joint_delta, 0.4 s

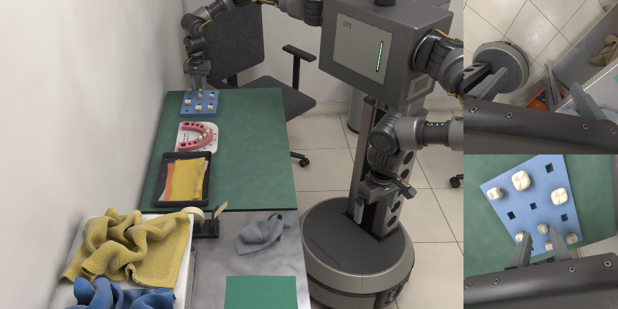R joints 85 84 -111 83 -64 3 -134, 347 -676 88, 0 0 -100, 69 -73 0, 31. L joints 100 52 -119 132 -69 -9 -112, 379 328 149, 0 -1 -100, 99 -14 0, 108. Torso joints 763. Base. Camera 1190 850 1096, -42 -65 -63, -82 58 -5

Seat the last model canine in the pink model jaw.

R485499492486522505404500 B500500500
